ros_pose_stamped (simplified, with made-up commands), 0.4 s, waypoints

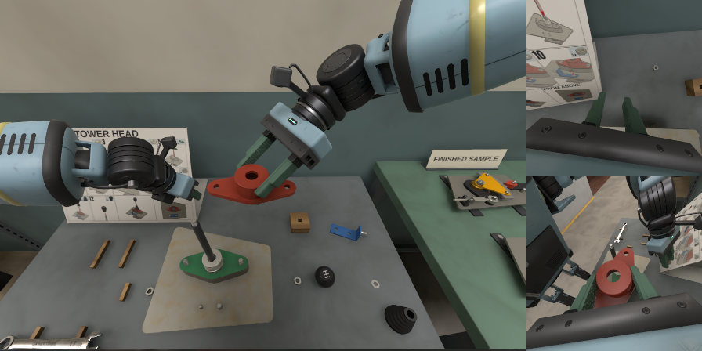R 415 16 1095, -41 69 -60, 86 50 0, 57. L 526 198 914, 40 -15 -90, -34 -94 1, 31. Base. Head 0 46. Camera 184 0 1336, 70 0 -72, 0 -100 0
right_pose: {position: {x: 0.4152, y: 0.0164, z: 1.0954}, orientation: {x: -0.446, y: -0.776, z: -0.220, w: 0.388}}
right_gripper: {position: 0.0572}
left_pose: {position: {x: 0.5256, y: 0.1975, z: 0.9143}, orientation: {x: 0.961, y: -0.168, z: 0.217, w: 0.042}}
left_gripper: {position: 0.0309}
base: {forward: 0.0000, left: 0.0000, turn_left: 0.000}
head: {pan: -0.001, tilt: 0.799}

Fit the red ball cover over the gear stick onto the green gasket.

right_pose: {position: {x: 0.3620, y: 0.1049, z: 1.0846}, orientation: {x: -0.448, y: -0.774, z: -0.219, w: 0.390}}
right_gripper: {position: 0.0457}
left_pose: {position: {x: 0.5255, y: 0.1972, z: 0.9145}, orientation: {x: 0.961, y: -0.168, z: 0.217, w: 0.042}}
